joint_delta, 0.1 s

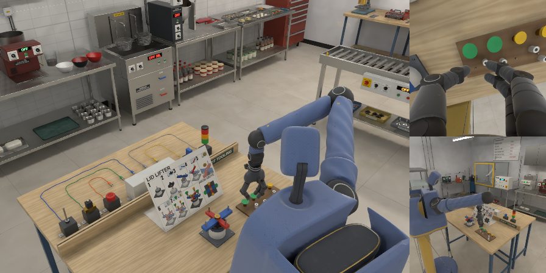R joints 118 49 -128 132 -68 1 -95, 572 -286 109, 3 -3 -100, -13 -99 3, 31, tips 0 -27 176, 15 26 178, -15 26 178. Torso joints 729. Base. Camera -508 672 1372, 72 -44 -53, -53 -85 -1

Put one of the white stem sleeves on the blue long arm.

R491515482486500493414501t500500500i500500499m500499500 B500500500
